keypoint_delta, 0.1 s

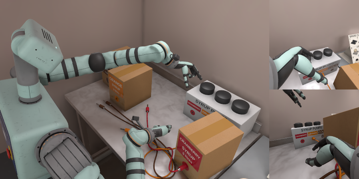R 132 749 722, 25 56 79, 96 -22 -14, 19, tips 13 17 105, 12 62 105, 5 36 62. L 256 546 794, 43 74 -52, -77 -1 -64, 54, tips 13 6 105, 13 -84 105, 5 -37 62. Base. Camera 828, 0 60 80, 100 0 0

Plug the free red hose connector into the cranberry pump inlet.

R513489540473495504466499514t500500500i501501500m500500499 L500500500497500497504500503t500500500i500500499m500500500 B500500500
